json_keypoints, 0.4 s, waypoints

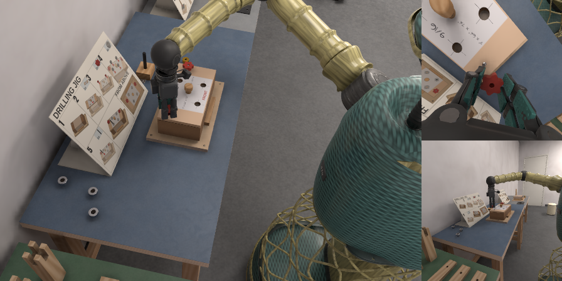R 696 -214 166, -1 0 -100, -35 94 1, 38. Base. Camera 560 636 1115, -2 -61 -79, -99 -7 7
{"arm": {"points": [696.5, -214.6, 286.3, 705.7, -241.2, 166.1, 685.7, -187.0, 166.5]}, "base": [0.0, 0.0, 0.000]}

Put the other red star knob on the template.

{"arm": {"points": [683.9, -246.4, 281.3, 688.9, -253.8, 161.2, 676.3, -238.2, 161.4]}}
